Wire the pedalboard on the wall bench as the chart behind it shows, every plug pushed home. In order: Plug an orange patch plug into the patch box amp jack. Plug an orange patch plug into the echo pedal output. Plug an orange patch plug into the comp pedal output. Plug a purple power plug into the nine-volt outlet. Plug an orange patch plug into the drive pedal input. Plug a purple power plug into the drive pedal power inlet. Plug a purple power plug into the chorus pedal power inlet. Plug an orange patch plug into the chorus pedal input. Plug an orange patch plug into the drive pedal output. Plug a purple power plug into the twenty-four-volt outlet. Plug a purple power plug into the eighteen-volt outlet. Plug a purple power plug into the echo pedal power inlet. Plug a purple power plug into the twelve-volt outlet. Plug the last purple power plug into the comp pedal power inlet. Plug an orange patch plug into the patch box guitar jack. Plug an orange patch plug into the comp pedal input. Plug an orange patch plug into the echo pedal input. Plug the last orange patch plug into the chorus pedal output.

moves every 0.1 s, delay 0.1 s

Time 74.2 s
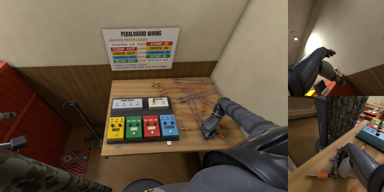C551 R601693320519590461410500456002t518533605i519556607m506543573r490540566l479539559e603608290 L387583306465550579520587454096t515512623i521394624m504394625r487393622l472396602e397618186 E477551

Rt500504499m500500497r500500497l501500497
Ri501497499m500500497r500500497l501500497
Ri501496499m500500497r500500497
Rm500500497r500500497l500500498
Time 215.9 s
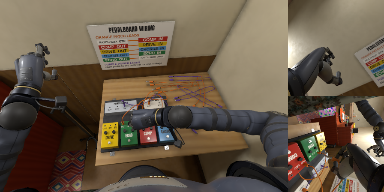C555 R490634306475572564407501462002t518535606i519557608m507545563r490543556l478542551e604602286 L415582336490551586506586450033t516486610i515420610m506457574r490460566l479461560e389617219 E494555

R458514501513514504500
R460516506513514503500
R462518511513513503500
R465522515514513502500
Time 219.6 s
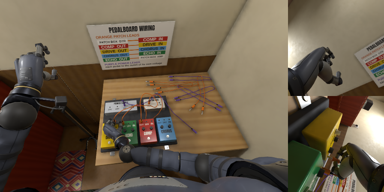C555 R459669318505535594400499505002t518534606i518557608m507545562r490544555l478542550e558635259 L415582336490551586506586450033t516486610i515420610m506457574r490460566l479461560e389617220 E494555

R502509501t502516492i503484490
R502509501t503517491i504483489
R502508501t503519489i504481487
R503509501
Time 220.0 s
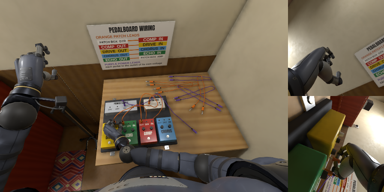C555 R459671318505535594400499505001t517535605i519557607m507545563r490543555l478542551e557635259 L415582336490551586506586450033t516486610i515420610m506457574r490460566l479461560e389617220 E494555

R503510501
R502511501
R503513501
R502512501
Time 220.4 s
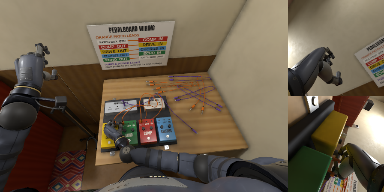C555 R459673318505535594400499505001t517535605i519557607m507545563r490543555l478542551e557635259 L415582336490551586506586450033t516486610i515420610m506457574r490460566l479461560e389617220 E494555

R503510501
hold
hold
hold
R503501501t502510495i502490494
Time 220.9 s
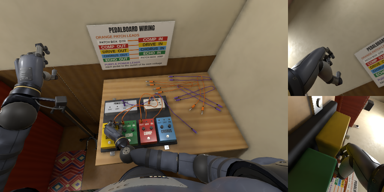C555 R459674318505535594400498505001t517535605i519557607m507545563r490543555l478542551e556635259 L415582336490550586506586450033t516486610i515420610m506457574r490460566l479461560e389617220 E494555

R503496501t500501500i500499500
R503495501t500498500i500501500
Rt499497500i499502500
Rt499496500i500502499
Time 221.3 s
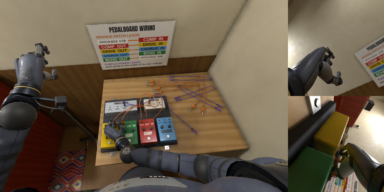C555 R459673317505535593400499505003t518534606i519559608m507545563r490543555l478542551e558635258 L415582336490551586506586450033t516486610i515420610m506457574r490460566l479461560e390616219 E494555

R501498500t499492501i499508499m500499503r500499502l500500501
R500497493t498483501i498518499m500499506r500498506l501497503
R500495486499500500500t497475505i497520502r500499504l501499504
R499488482495500500500t498485503i498513503m500500506r500497504l501498504e504501494
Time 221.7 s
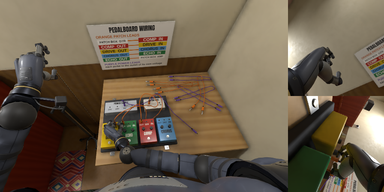C555 R459672315505535594400499506022t516522607i517572608m507544567r490541559l478540553e558636256 L415582336490551586506586450033t516486610i515420610m506457574r490460566l479461560e389616219 E494555

R499481482491500501500t499495502i499504502m499500505r500499505l501500505e504500497
R499476488487501501500m499499505
R499474493484501501500l500500503
R499474496483500501500t500501500r500500502l500500502
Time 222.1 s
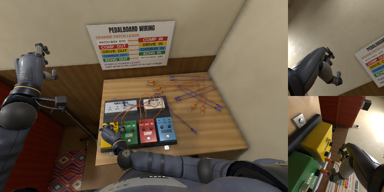C555 R459665309505546588400499507035t515512610i515580610m506544572r490540564l479539558e559636256 L415582336490551586506586450033t516486610i515420610m506457574r490460566l479461560e389617219 E494555

R500476498483500501500
R499477499483500501500
R499478499483500501500
R500479499483500501500
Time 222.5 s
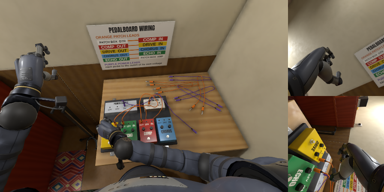C555 R459655307505567574400500507034t515513610i515580610m506543574r490540566l479539560e557635260 L415582336490551586506586450033t516486610i515420610m506457574r490460566l479461560e389617219 E494555

R500479500483500501500
R499478500483500501500
R500479500484500501500
R500484500487500501500
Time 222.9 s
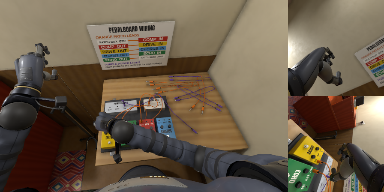C555 R458646306504584554400500506034t515513610i515580610m506543574r490540566l479539560e553633266 L415582336490551586506586450033t516486610i515420610m506457574r490460566l479461560e389617219 E494555

R500489500491500501500
R500493499495501500500
hold
R500500500500500500500
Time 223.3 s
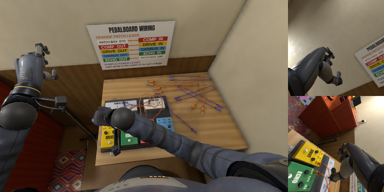C555 R458641306503591541400500507034t515513610i515580610m506543574r490540566l479539560e549632269 L415582336490551586506586450033t516486610i515420610m506457574r490460566l479461560e389617219 E494555

hold
hold
B500500501
B500500509
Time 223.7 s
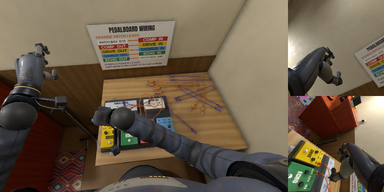C555 R458641306503591542400500507034t515513610i515580610m506543574r490540566l479539560e549632269 L415582336490551586506586450033t516486610i515420610m506457574r490460566l479461560e389617219 E494555

B500500525
R499500499 L499500499 B500500542
B500500555
L498500498 B500500563
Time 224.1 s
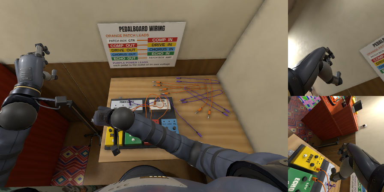C555 R458641306503591542400500507034t515513610i515580610m506543574r490540566l479539560e549632269 L415582336490551586506586450033t516486610i515420610m506457574r490460566l479461560e389616219 E494555

R499500499 B500500566
B500500562
B500500553
B500500540
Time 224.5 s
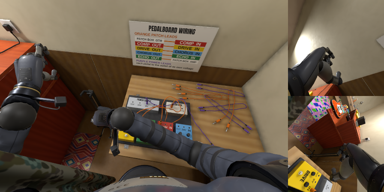C555 R458642306503591542400500507034t515513610i515580610m506543574r490540566l479539560e550632268 L415582336490551586506586450033t516486610i515420610m506457574r490460566l479461560e390616221 E494555

B500500524
R501500501 L501500501
R502500501 L502500502
hold
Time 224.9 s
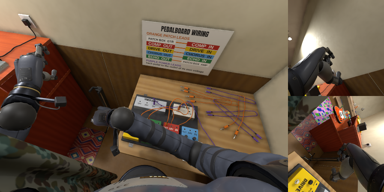C555 R458642306503591542400500507034t515513610i515580610m506543574r490540566l479539560e549632269 L415582336490551586506586450033t516486610i515420610m506457574r490460566l479461560e389616219 E494555

hold
hold
hold
E495501
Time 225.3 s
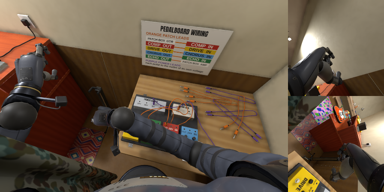C555 R458642306503591542400500507034t515513610i515580610m506543574r490540566l479539560e549632269 L415582336490551586506586450033t516486610i515420610m506457574r490460566l479461560e389617219 E494555

E474505
E443511
E415516
E403517
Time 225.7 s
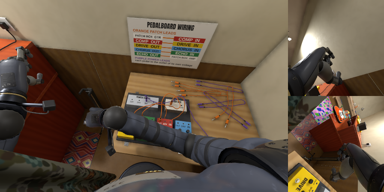C557 R448641299497591542400500493034t515513610i515580610m506543574r490540566l479539560e543631276 L401581324478551583513586451033t516486610i515420610m506457574r490460566l479461560e392616204 E486557

E413515
E442510
hold
hold
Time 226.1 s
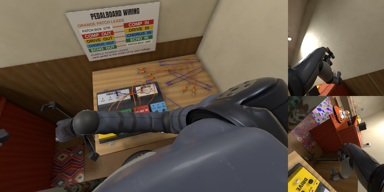C560 R427640278483591538409500459034t515513610i515580610m506543574r490540566l479539560e524630288 L374580285451551571529586458033t516486610i515420610m506457574r490460566l479461560e406615169 E466560

hold
hold
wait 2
R513500506498499499500t501504497i501497497
R527501511496497498500t502512497i502488498
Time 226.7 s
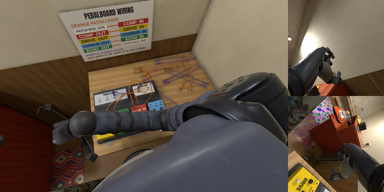C561 R426640277483591538410500457034t515513610i515580610m506543574r490540566l479539560e523630289 L373580282449551570530586459033t516486610i515420610m506457574r490460566l479461560e408615167 E465560

R539502517494496497500t502512497
R547502520492496496500t501510499i501489500e543495526
R550502522492496495500t501507500
R550502522492496495500t499497500i500498499
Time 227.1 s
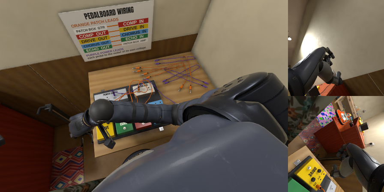C561 R444640284485595528412500452015t517526606i517567608m506543574r490540566l479539560e543628299 L373580282449551570530586459033t516486610i515420610m506457574r490460566l479461560e408615167 E465560

R550503521492495495500t500503498i501492496m500500498r500501498l500500498
R550503521492495495500t500500499i500499500m500500501r500501500l501500500
R549502521492495495500t501502500l500500501
R550502521492495495500t500502500i500499500m500501501l500500501
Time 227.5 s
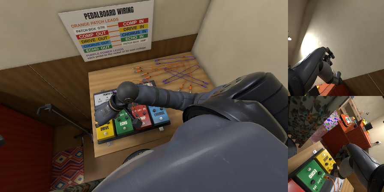C561 R463641292490598517415500447010t517528605i518562606m506543573r490540565l479539559e560623306 L373580282450551570530586459033t516486610i515420610m506457574r490460566l479461560e408615167 E465560

R549502522492496495500t501508497i502491496m500500498r500500498l500500498e548473509
R549503521492496494500t500501500i500501500m500501500r500499500l500500499
R549503521493495494500t500499501m500500501l501500500
R549502521493495494500l500500501
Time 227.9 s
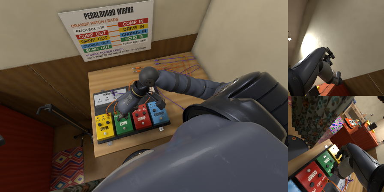C561 R488642302497600504420500440006t517532605i519561606m506543573r491540565l479539558e585607311 L373580282450551570530586459033t516486610i515420610m506457574r490460566l479461560e408615167 E465560

R549502521492496494500
R549503521493496494500
R549503521493495494500
R549503520493495494500
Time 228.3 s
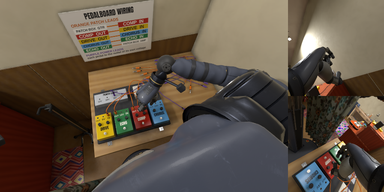C561 R507643310505600495424500435010t517529606i518565608m506543574r490540566l479539559e597594313 L373580282449551570530586459033t516486610i515420610m506457574r490460566l479461560e408615167 E465560

R549502520493495493500e517470500
R549502520493495493500
R548503520493496493500
R548504520494496493500
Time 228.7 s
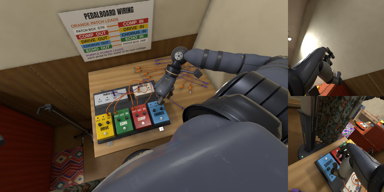C561 R529644319515598485429500430010t517529606i518565608m506543574r490540566l479539559e605580313 L373580282449551570530586459033t516486610i515420610m506457574r490460566l479461560e408615167 E465560

R547509520494495493500
R545517519494495493500
R535531514494495493500
R524543510495496494500e486535499
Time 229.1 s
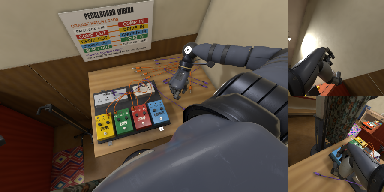C561 R550648328525594477433500425010t517529606i518565608m506543574r490540566l479539559e607574314 L373580282449551570530586459033t516486610i515420610m506457574r490460566l479461560e408615167 E465560

R511550505497497495500
R503551502498497496500
R499543499
R498531499500498498500
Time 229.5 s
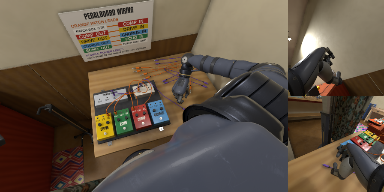C561 R557668331533591473437499423010t517529606i518565608m506543574r490540566l479539559e599591313 L373580282449551570530586459033t516486610i515420610m506457574r490460566l479461560e408615167 E465560

R498517499
hold
hold
R500500500500500500500
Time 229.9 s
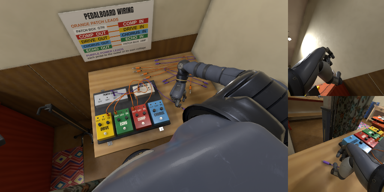C561 R557677330534590473438500422010t517529606i518565608m506543574r490540566l479539559e595597312 L373580282449551570530586459033t516486610i515420610m506457574r490460566l479461560e408615167 E465560

hold
hold
R510513493500503500500
R519525487500505500500
R517526487
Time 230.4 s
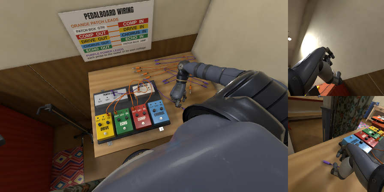C561 R560681328534590472436500423010t517529606i518565608m506543574r490540566l479539559e596598310 L373580282449551570530586459033t516486610i515420610m506457574r490460566l479461560e408615167 E465560

R509521492
R504515496
R502510498
R501506499
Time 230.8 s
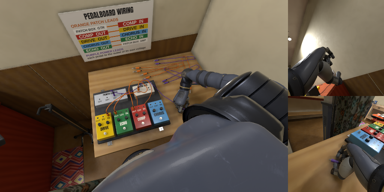C561 R563689325533590471435500424010t517529606i518565608m506543574r490540566l479539559e594601309 L373580282449551570530586459033t516486610i515420610m506457574r490460566l479461560e408615167 E465560

R500504500
R500502500
hold
hold
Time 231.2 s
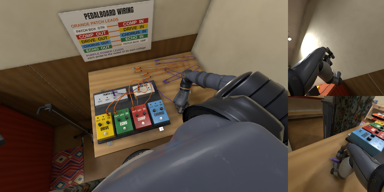C561 R564690325533590471435500424010t518529606i518565607m506543574r490540566l479539559e594601309 L373580282449551570530586459033t516486610i515420610m506457574r490460566l479461560e408615167 E465560

Rt500504500i500496500
Ri500495500
hold
Rt500503500i501495500
Ri500495500
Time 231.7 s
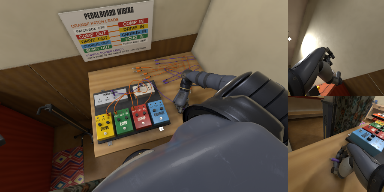C561 R564690325533590471435500424004t518533606i518561607m506543574r490540566l479539559e594601309 L373580282449551570530586459033t516486610i515420610m506457574r490460566l479461560e408615167 E465560

hold
Rt499502501i500496501
Rt499498500i500499500
Rt500501499i501498499m500500499r500501499l500500499
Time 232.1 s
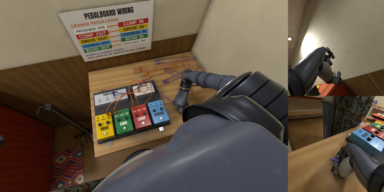C560 R564690325533590471435500424001t518534606i518557608m506543574r490540566l479539559e594601309 L373580282449551570530586459033t516486610i515420610m506457574r490460566l479461560e408615168 E465560

Rt500503498i501497498m500500497r500500497l501500497
hold
Rt500504499i500496499m500500497r500500497
Rm500500497r500500497l501500498
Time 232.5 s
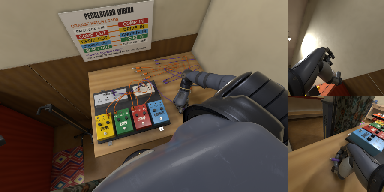C561 R564690325533590471435500424000t518535605i519557607m506543571r491540563l479539557e594601308 L373580282449551570530586459033t516486610i515420610m506457574r490460566l479461560e408615167 E465560

Rm500500497l500500498
Ri501496498m500500497r500500497l500500498
R500500500t501506497i501494497m500500497r499500497l500500498
R501497500500501500500t501512494i502489494m500500497r499501498l500501498
R501492501t502517490i503485490
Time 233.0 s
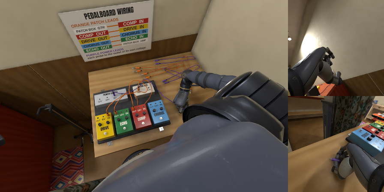C561 R564690325533590471435500424000t518535606i519556607m506543567r490540559l479539554e595601308 L373580282449551570530586459033t516486610i515420610m506457574r490460566l479461560e408615167 E465560

R499483501t501513493i502489493m500501498r500501498l500501498
R498476502t501509496i502491496m500501498r500501498
R497471503i501491495l500501498
R496471503m500501498r500501499
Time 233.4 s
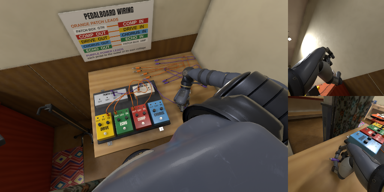C561 R563682326533590471434500425000t518536606i521556608m506544564r490541557l478541552e599595309 L373580282449551570530586459033t516486610i515420610m506457574r490460566l479461560e408615167 E465560

R498482502r500502499
Rl500501500
R500500500
R500500500
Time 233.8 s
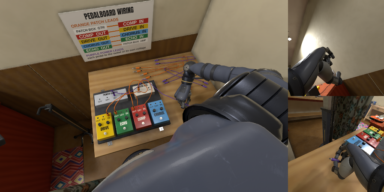C561 R562676327533590471434500425000t518536606i521556608m506545562r490543556l478542551e600592310 L373580282449551570530586459033t516486610i515420610m506457574r490460566l479461560e408615167 E465560

R499498501t502510495
R497488507502501502500
R494477514504503504500
R491467521505504505500
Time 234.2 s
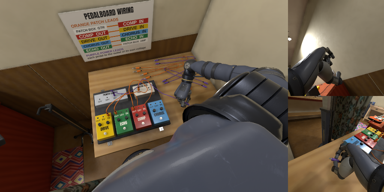C561 R561672329531591473433500426000t518536606i521556608m506545562r490543556l478542551e601591310 L373580282449551570530586459033t516486610i515420610m506457574r490460566l479461560e408615167 E465560

R489460526505505506500
R486458529506506507500
R484459529507506507500t502512494i500489493
R481461530507505506500t502514492i501487491
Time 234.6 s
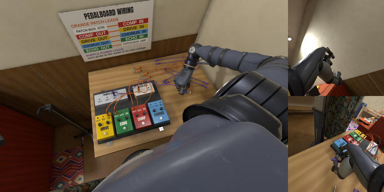C561 R555655341520596479427500431000t518536606i521556608m506545562r490543556l478542551e604582313 L373580282449551570530586459033t516486610i515420610m506457574r490460566l479461560e408615167 E465560

R478463530507505506500t502510495i499491494e497491509
R475466531507506506500
R473468531507506506500t502509495i501491495
R472469531507505506500
